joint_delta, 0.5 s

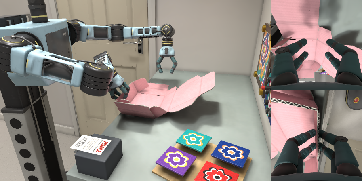R joints 73 5 -98 110 -131 86 118, 350 99 52, 34 14 -93, -93 19 -31, 0, tips 19 -8 129, 19 6 129, -19 7 129, -19 -7 129. L joints 74 49 -68 65 -85 91 8, 564 306 123, -3 -33 -94, 99 -12 1, 43, tips 18 30 131, 19 -29 131, -19 -30 132, -19 30 131. Torso joints 697. Base. Camera 549 -852 517, -13 91 -40, 99 12 -5

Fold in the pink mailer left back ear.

R500499500500500500501500t500511495i500483491m500478487r500517491 L522373475311465479638500t500500500i500500500m500500500r500500500 B500500500
